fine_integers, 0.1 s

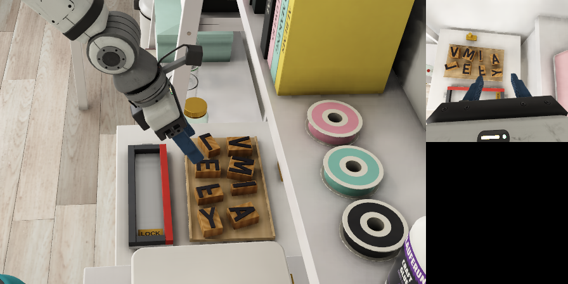R 657 8 215, 51 1 -86, 23 -96 13, 59. Camera 654 -685 893, 4 72 -70, 100 0 6
65689,820,21487,29406,3970,8160,5863

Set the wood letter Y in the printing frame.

65705,822,19629,29407,3974,8149,5863
